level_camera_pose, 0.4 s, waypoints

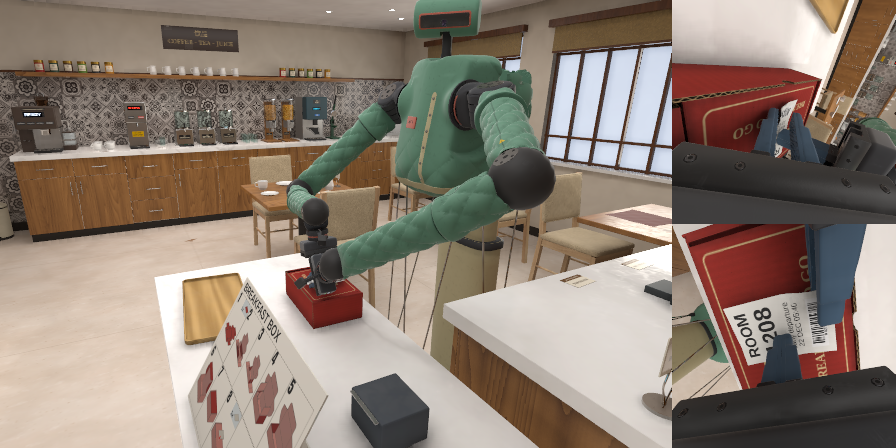R -43 551 1220, 10 98 -14, -91 3 -42, 0. L -71 543 1164, -35 57 74, -24 -82 52, 16. Base. Camera 1499, 0 29 96, 100 0 0
R489638555510598486409503458000 L482636541465557574476418552016 B500500500

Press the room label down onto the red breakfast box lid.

R489638555510598486409503458004 L485630534465557574476418552031
